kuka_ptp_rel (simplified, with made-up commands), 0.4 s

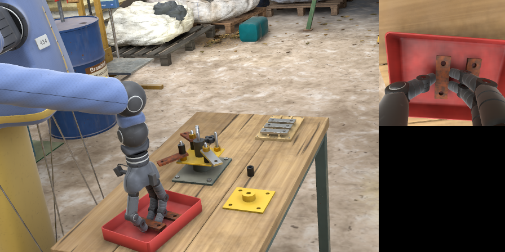R joints 107 75 -128 114 -69 -5 64, 573 -555 27, 0 0 -100, 45 89 0, 24, tips 0 -23 176, 15 24 178, -15 24 178. Torso joints 730. Base. Camera 975 -1810 816, -18 91 -37, 98 15 -12

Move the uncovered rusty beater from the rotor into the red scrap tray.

PTP_REL {A1 -0.15, A2 0.04, A3 0.32, A4 0.01, A5 -0.19, A6 0.01, A7 0.00}
GRIP(30.8)
SET_thumb({thumb_x 0.0, thumb_y -18.4, thumb_z 5.7})
SET_index({index_x 0.0, index_y 15.8, index_z 4.3})
SET_middle({middle_x 0.0, middle_y 15.8, middle_z 4.3})
